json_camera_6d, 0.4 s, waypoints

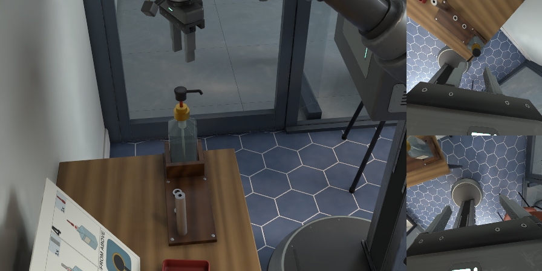R 142 -374 1351, 2 77 63, -4 -63 77, 110. L -44 -187 1195, 2 77 64, -54 -53 66, 44. Base. Camera 964, -2 -77 -63
{"right": {"position": [0.142, -0.374, 1.351], "rotation": [-0.999, 0.038, -0.022, -0.041, -0.631, 0.775], "gripper": 0.110}, "left": {"position": [-0.044, -0.187, 1.195], "rotation": [-0.843, 0.359, -0.400, -0.537, -0.528, 0.658], "gripper": 0.044}, "base": [0.000, 0.000, 0.000]}

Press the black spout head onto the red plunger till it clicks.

{"right": {"position": [0.142, -0.373, 1.351], "rotation": [-0.999, 0.038, -0.022, -0.041, -0.631, 0.775], "gripper": 0.110}, "left": {"position": [-0.040, -0.203, 1.181], "rotation": [-0.843, 0.360, -0.400, -0.537, -0.527, 0.659], "gripper": 0.044}, "base": [0.000, 0.000, 0.000]}
